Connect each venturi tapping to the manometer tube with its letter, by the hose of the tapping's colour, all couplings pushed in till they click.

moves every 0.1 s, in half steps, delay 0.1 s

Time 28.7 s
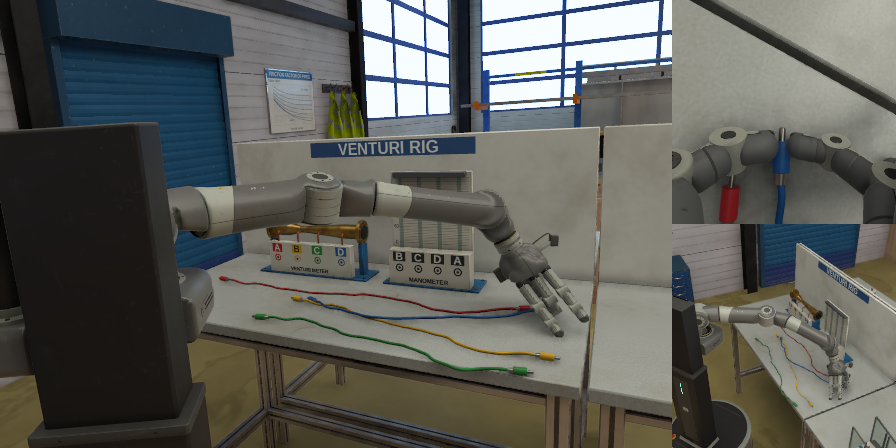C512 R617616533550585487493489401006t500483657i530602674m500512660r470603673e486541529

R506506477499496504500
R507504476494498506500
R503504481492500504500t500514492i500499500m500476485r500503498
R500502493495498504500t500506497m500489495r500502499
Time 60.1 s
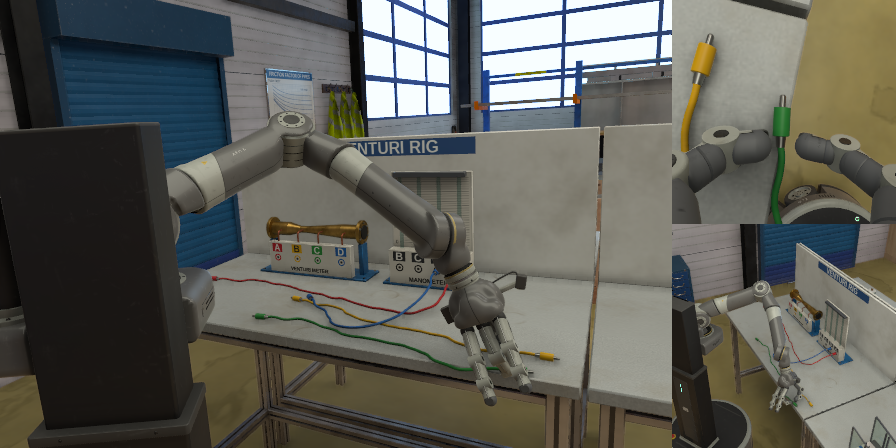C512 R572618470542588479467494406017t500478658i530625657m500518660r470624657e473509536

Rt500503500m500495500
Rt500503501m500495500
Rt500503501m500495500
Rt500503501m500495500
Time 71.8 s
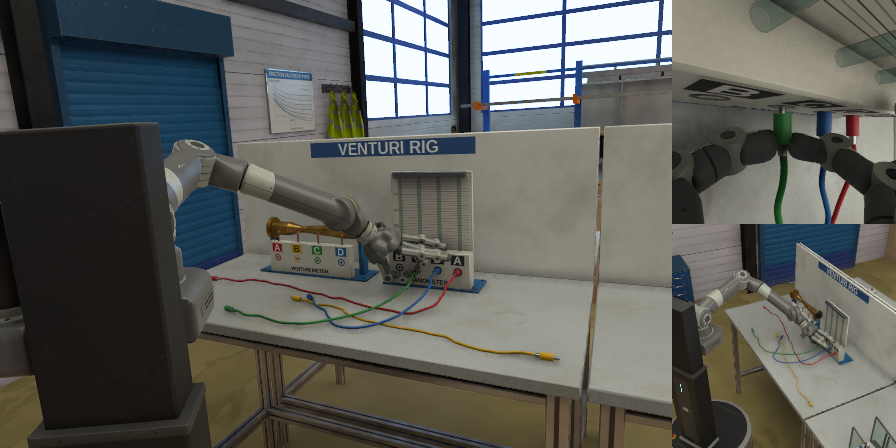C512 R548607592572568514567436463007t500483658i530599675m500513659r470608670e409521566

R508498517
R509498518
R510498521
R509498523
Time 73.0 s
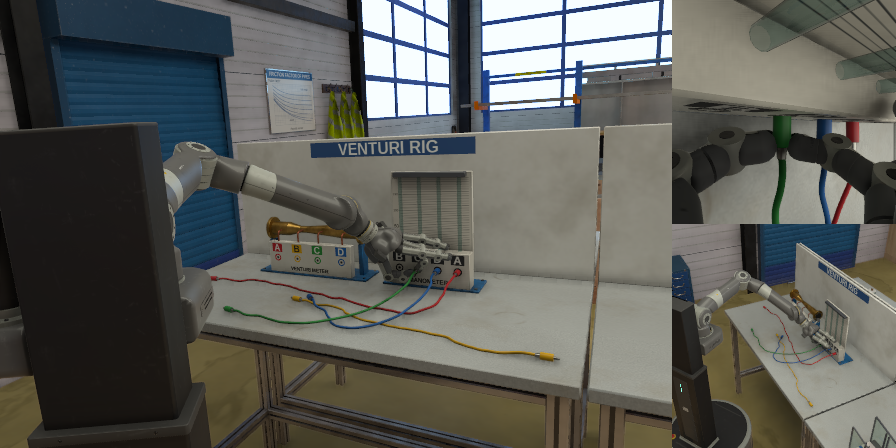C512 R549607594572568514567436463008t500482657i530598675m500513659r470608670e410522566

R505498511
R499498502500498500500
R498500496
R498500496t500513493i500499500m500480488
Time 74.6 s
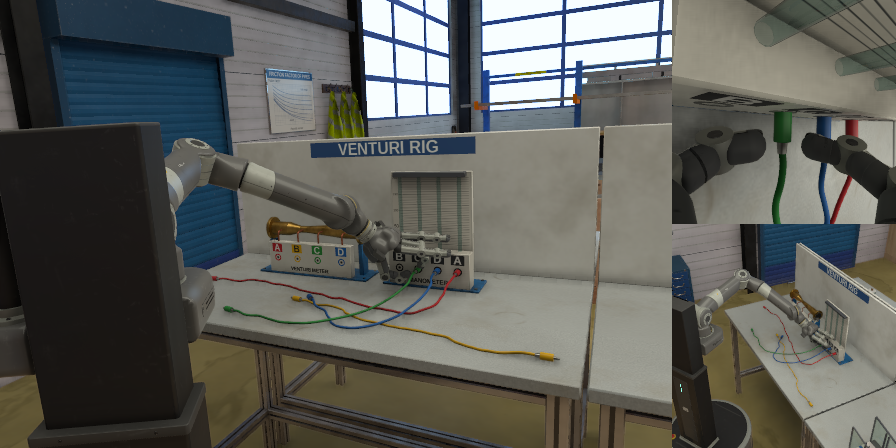C512 R547605593572568515568436463027t500474657i530622659m500524660r470617663e408518566

R486462471504512501500i500503497r500505496
R495464461508520503500i500503497r500505495
R504470455512528503500i500503497
R510480446514532505500i500503497r500504496
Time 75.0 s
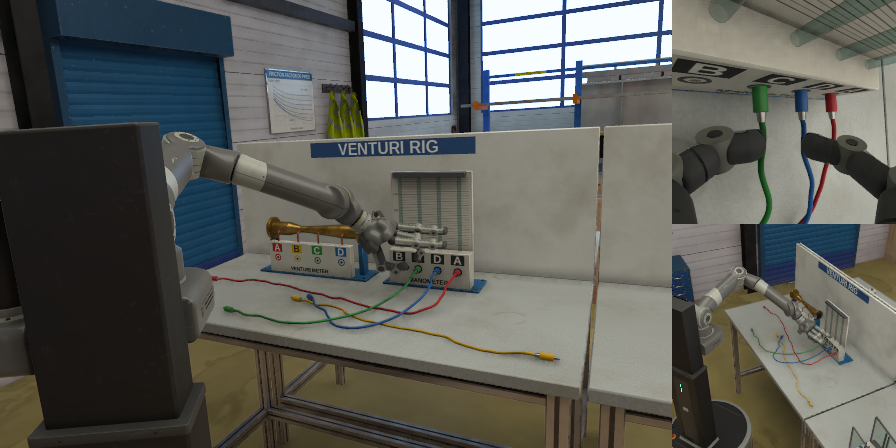C512 R545597585573568509562440450027t500474658i530620661m500524660r470620661e403516565

R515486438514532505500i500503497
R522492428514532505500i500503497
R525496423514532505500e518518505
R529500418512532503500i500503497e524516504
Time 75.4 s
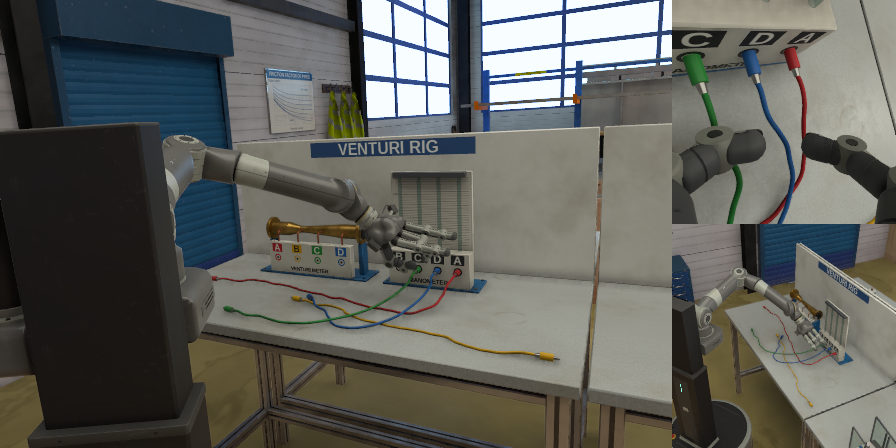C512 R549595569571570499549449429027t500474658i530618663m500524660r470620661e406518566

R532502413512534503500i500503497e535510502
R535504408514534505500e548510501
R538504405514532505500i500505496
R538504405514532505500
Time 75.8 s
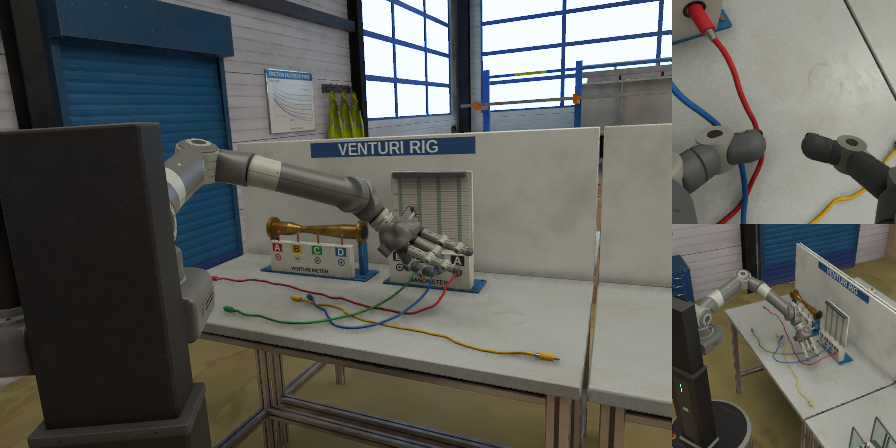C512 R557596549567573489531459414027t500474658i530616665m500524660r470620661e415520566

R539504406514532505500
R540504404512532503500i500505496
R540504404512532503500i500504496
R541506407514532505500e573510484
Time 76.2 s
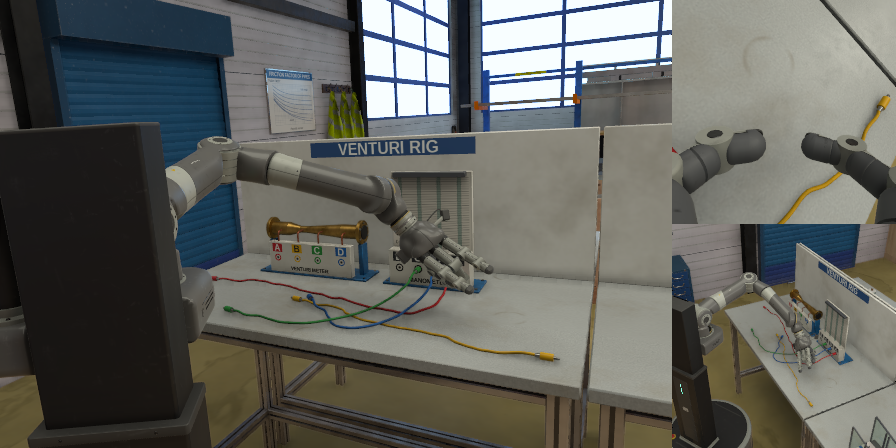C512 R566597528561577480509469405027t500474658i530622660m500524660r470620661e430519563

R541508407514532505500i500504496e576514481
R540510411514532505500i500503497r500505496
R538510415515532503500
R538512419515532503500
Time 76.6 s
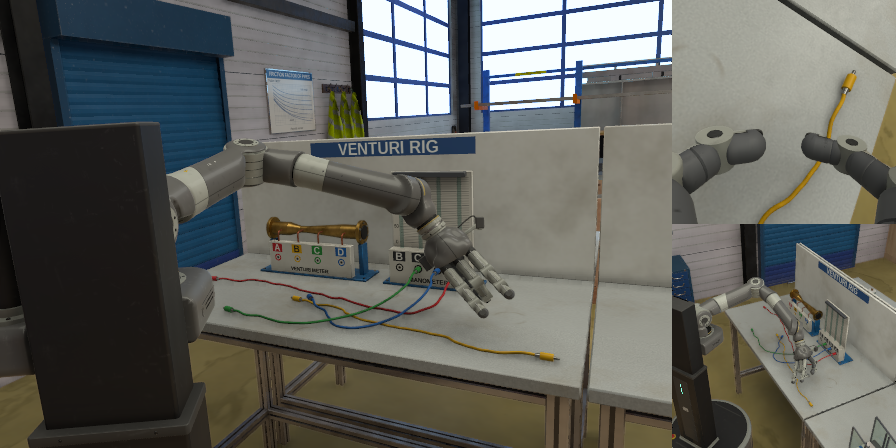C512 R574599508553581475486480403027t500474658i530620661m500524660r470623658e447522558

R536514425514532505500i500503497
R530514434512532503500
R528514441512532503500i500503497
R522516452512530503500i500503497
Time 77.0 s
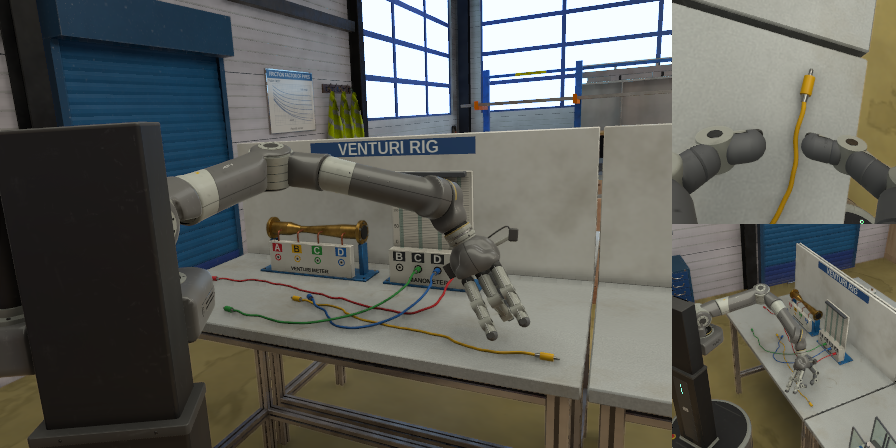C512 R581603493543586472462489408027t500474658i530619662m500524660r470625657e462525550

R520518460512526503500i500503497
R515520471509516501500i500503497e531522480
R509522480504508501500i500503497e518520488
R505516489
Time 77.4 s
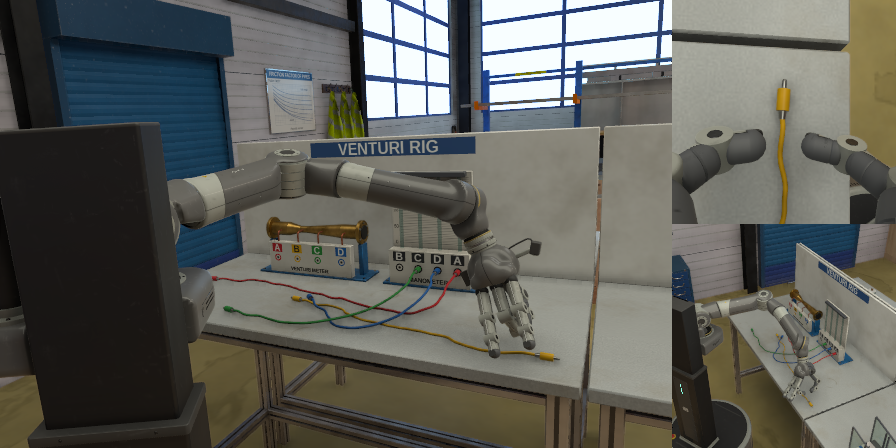C512 R584607485538588472450494414027t500474658i530616664m500524660r470625657e470529545

Ri500505496
hold
hold
Ri500505496
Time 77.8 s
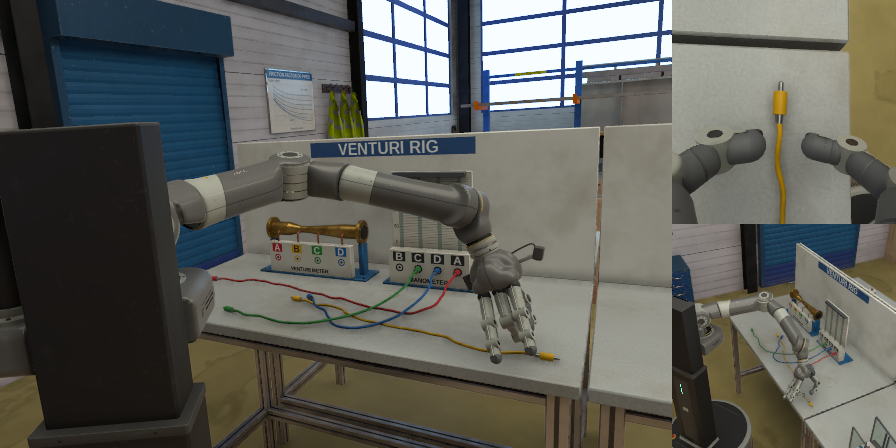C512 R585608485538588472450494414027t500474658i530620661m500524660r470625657e470530545

R501502498i500505496
R508512496
R517528490500502500500t500503500m500496500
R519538486t500505500m500495500
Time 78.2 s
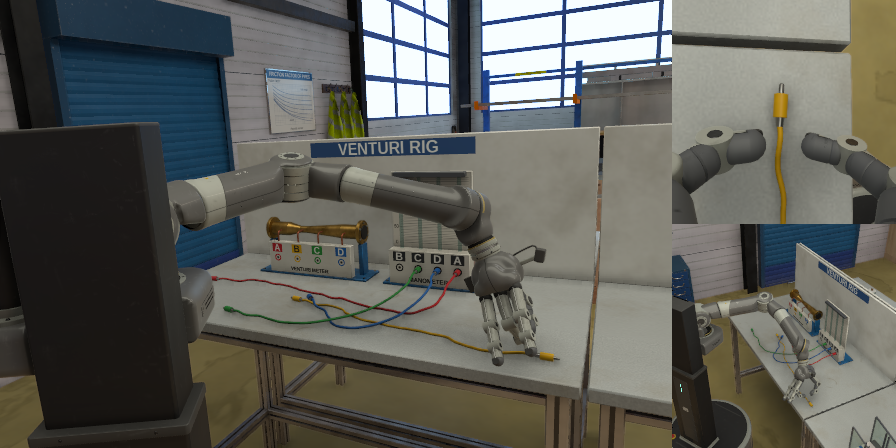C512 R587611484537588471449494414026t500474658i530624657m500523660r470625657e472532543

R517540490m500495500
R509532494t500504500m500495500
R504524498t500503500m500495500
R501512498t500503500m500495500
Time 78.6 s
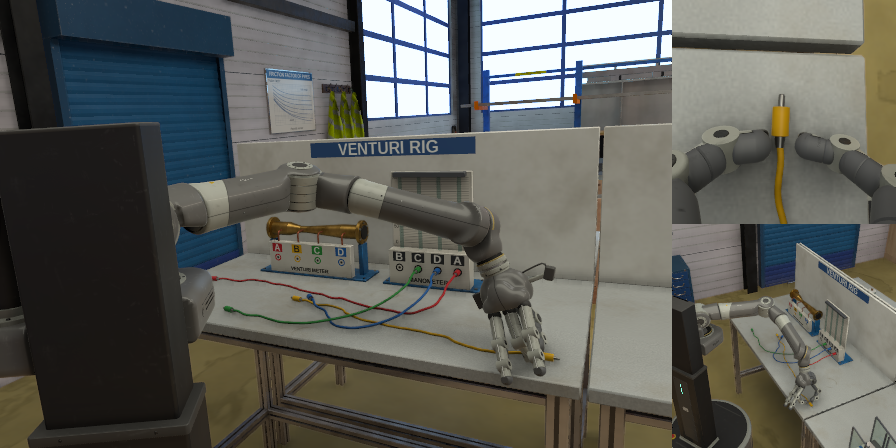C512 R589618482537588471449494414015t500479658i530625657m500517660r470625657e475536541

R500504500t500503500m500495500
Rt500503501m500495500
R498502499t500503501m500495500
Rt500504501m500495500
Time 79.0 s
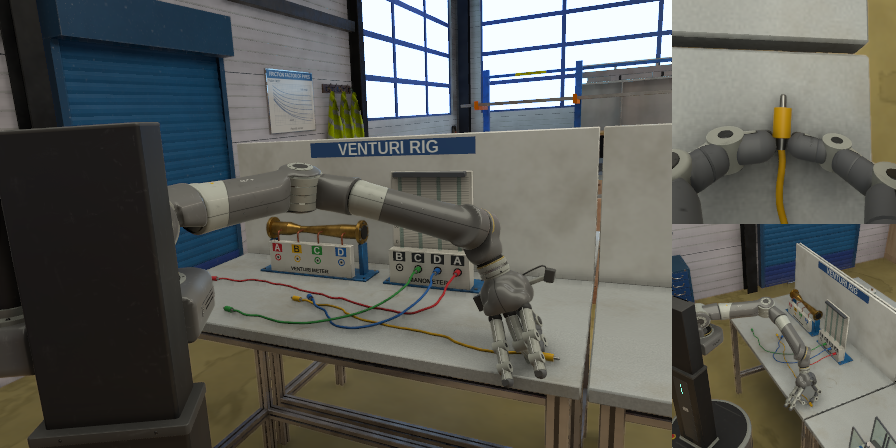C512 R589618483538588472449494414008t500481658i530625657m500512661r470625657e475536541

Rt500502499i500499501m500495497r500499501
Rt500508495i500495504m500485490r500496504
Rt500514490i500493506m500476482r500493506
Rt500517489i500493506m500473480r500491507
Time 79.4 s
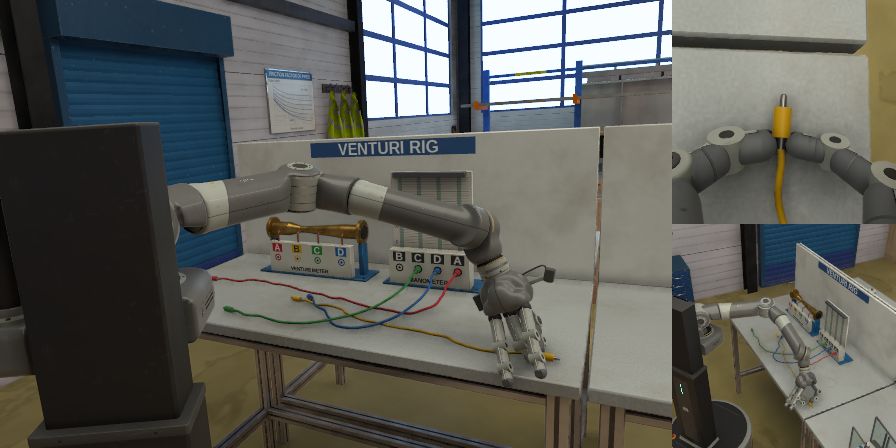C512 R589618483538588472449494414007t500482658i530621660m500512661r470622660e475536541

R498498499t500518489i500492506m500471479r500490508
R498492499i500492506r500493505
R497474505i500492506m500473480r500496503
R491458513498496499500t500515491i500492505m500478485r500496502
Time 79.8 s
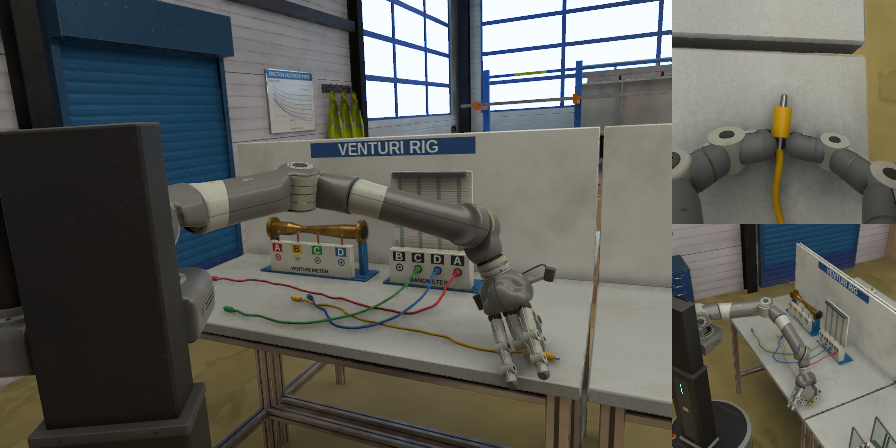C512 R589616483538588472449494414007t500482659i530612667m500511661r470608670e474535541

R482454527492486497500t500511493i500492505m500483490r500497502
R474458538488474497500t500509494i500492505m500486492r500498501e453478538
R468464548485468497500t500511493i500492505m500483490r500497502e439476543
R462470556485468497500t500513492m500480488r500499500
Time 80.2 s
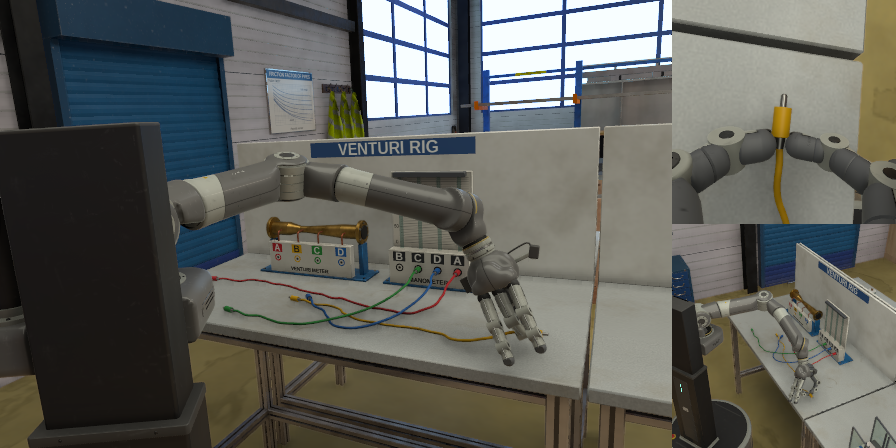C512 R584607491545585472464488407007t500482659i530603673m500511661r470605672e464528549

R458476566485468497500t500515491i500497502m500478486r500499500
R454480572485466497500t500516490m500475483
R449482579485466497500t500518488i500501499m500473480r500497502
R446486584485466497500t500519487i500502499m500472479r500495502e413486536
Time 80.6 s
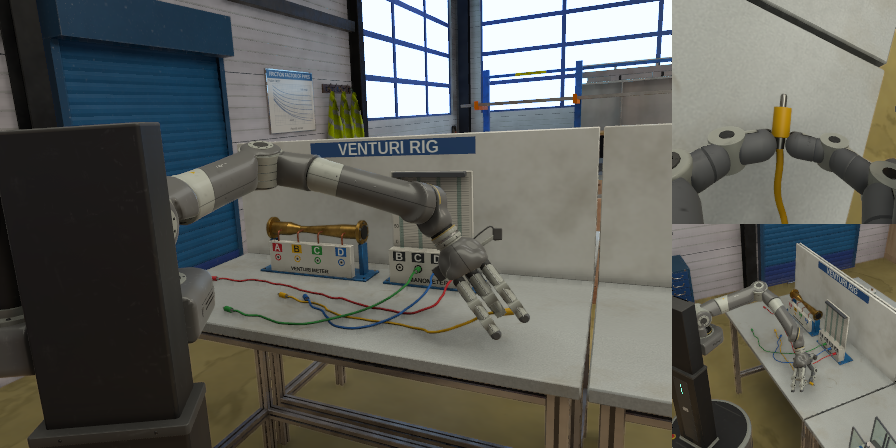C512 R574602507554581475489478403007t500482659i530600675m500511661r470604672e447522558

R444490590485468497500i500501499e407494534
R445492593483468496500i500499500r500498501
R445494593485468497500i500499500r500496502
R446496591487468498500i500498501m500472480r500495502
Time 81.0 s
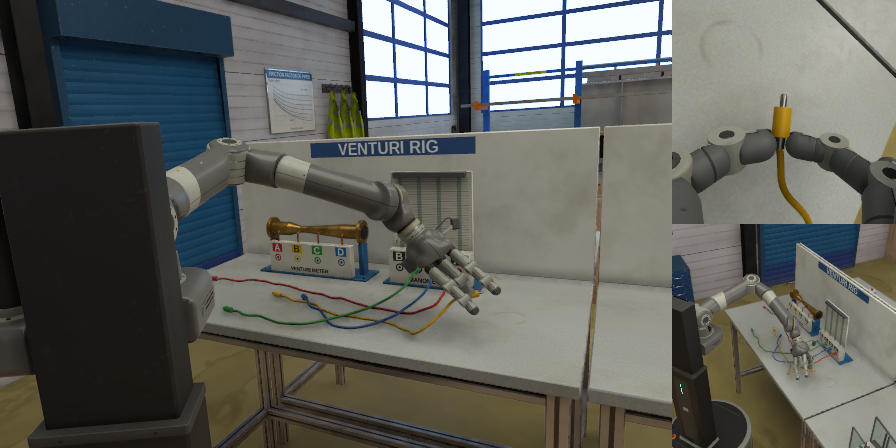C512 R562600527562576481513466407007t500482659i530600674m500511661r470600674e427520564

R445498593486468495500i500497501r500497501
R446502594486470495500r500498501
R446502594487470498500e426508506
R447504592487468498500i500497501
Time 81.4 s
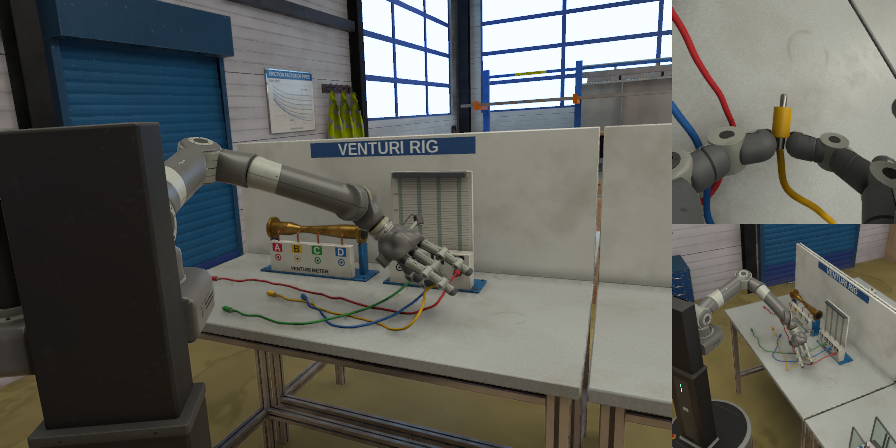C512 R550600548567573488533456417007t500482659i530597675m500511661r470596676e410519566

R450506592485468497500
R452506593486466495500
R456508591486466495500
R460508584485466497500e462502496
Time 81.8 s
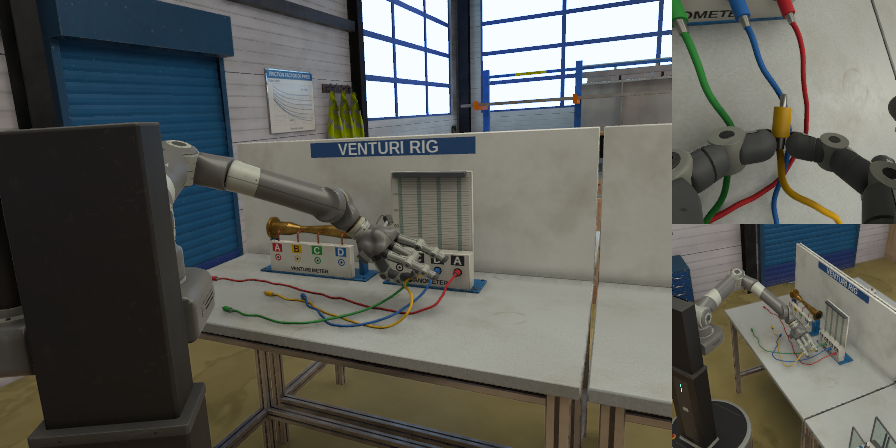C512 R539601569571570498551446433007t500482659i530595676m500511661r470595677e397520565

R463510579485466497500
R470510574486466495500
R478510565488470497500
R485512558489472498500
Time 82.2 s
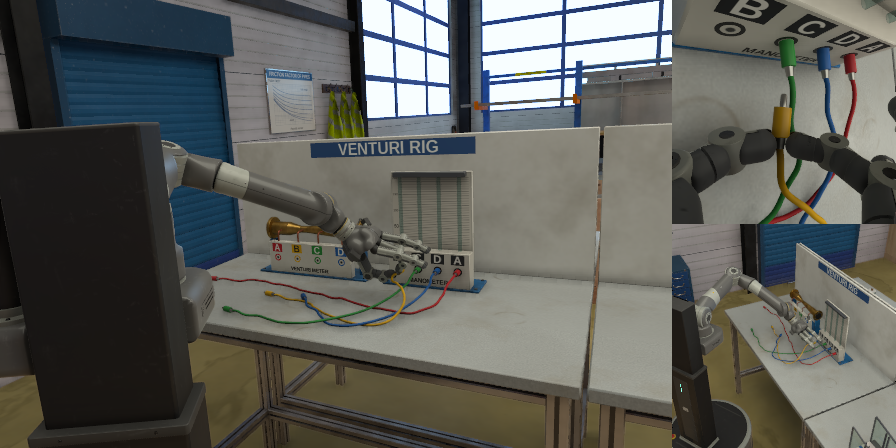C512 R533603585572569508564438455007t500482659i530595676m500511661r470595677e392519565

R492512548493482500500
R499510538497492501500
R502506523t500518488m500473481r500499500
Rt500515490i500497501m500478486r500498501
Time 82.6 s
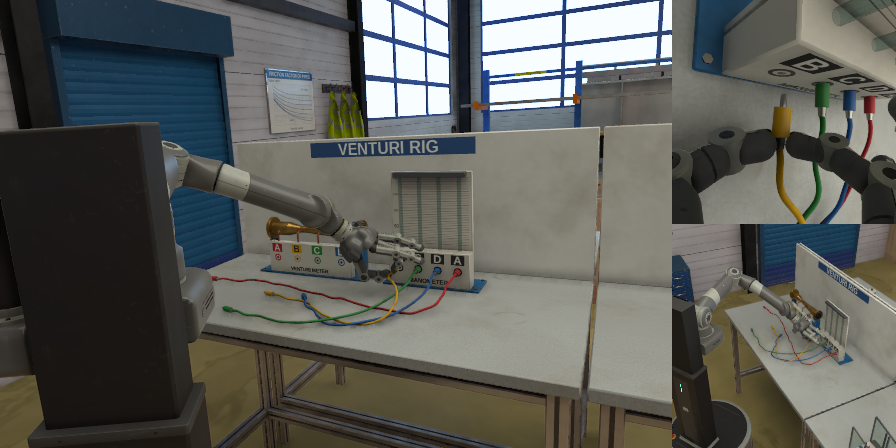C512 R532605594572569512567436463007t500482659i530595676m500511661r470595677e393520565

Rt500512493i500494502m500483490r500496501
Rt500510494i500496502m500486492
Ri500500501r500499500
R502500501500498500500i500503499r500502499
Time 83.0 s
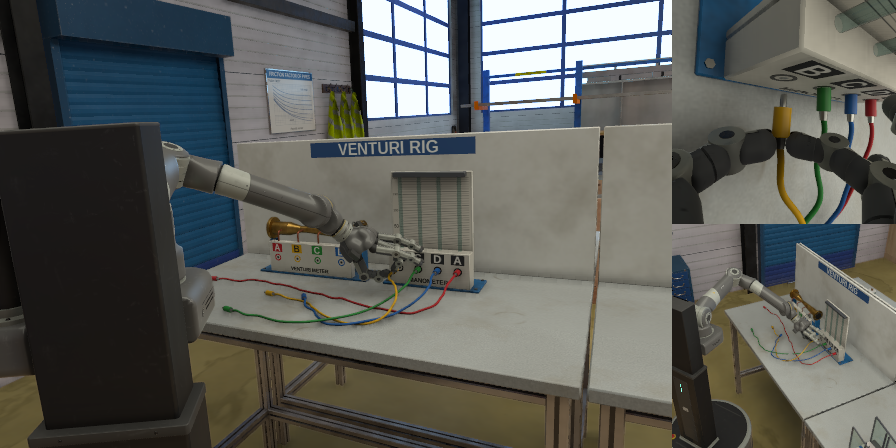C512 R532605594572569512567436463007t500482658i530591678m500512661r470591678e393520565

R504500508496498502500
R509498516492498504500
R509498516
R507498512497500501500
